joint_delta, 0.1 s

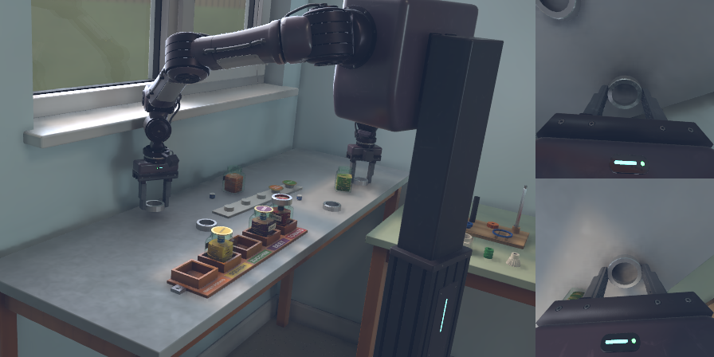R joints 78 56 -123 61 -48 13 -49, 474 -500 840, 0 0 -100, -48 -88 0, 55. L joints 75 33 -107 57 -61 2 107, 563 282 857, 0 0 -100, 17 98 0, 55. Torso joints 854. Base. Camera -722 1136 1421, 68 -67 -29, -68 -73 9

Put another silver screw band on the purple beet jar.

R549538503559458478493490 L504583518635490450545490 B500500500
